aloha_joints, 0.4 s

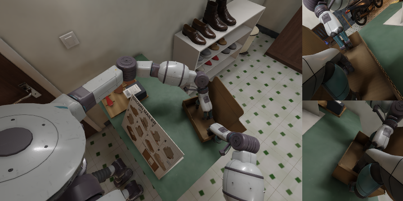R joints 72 48 -44 100 82 -73 -36, 706 -209 838, -2 -4 -100, 32 95 -4, 5, tips 22 47 151, 29 71 152, 6 74 152. L joints 105 23 -90 70 114 -62 -66, 787 -47 823, 1 -1 -100, 22 97 0, 67, tips 21 -15 153, 30 -102 155, 6 -103 155. Torso joints 421. Base. Camera 308 -216 1735, 26 44 -86, 79 -61 -7
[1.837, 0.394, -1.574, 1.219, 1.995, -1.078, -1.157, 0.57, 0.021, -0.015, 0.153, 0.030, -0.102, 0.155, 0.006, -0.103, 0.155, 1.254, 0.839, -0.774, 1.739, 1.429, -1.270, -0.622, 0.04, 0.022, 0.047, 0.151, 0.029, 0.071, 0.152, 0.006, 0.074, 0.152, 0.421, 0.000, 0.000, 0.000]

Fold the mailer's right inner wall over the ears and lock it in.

[1.824, 0.385, -1.580, 1.199, 1.991, -1.076, -1.172, 0.55, 0.023, -0.018, 0.153, 0.031, -0.104, 0.155, 0.006, -0.104, 0.155, 1.303, 0.798, -0.839, 1.709, 1.348, -1.346, -0.579, 0.00, 0.024, 0.064, 0.144, 0.029, 0.063, 0.149, 0.006, 0.073, 0.151, 0.420, 0.000, 0.000, 0.000]
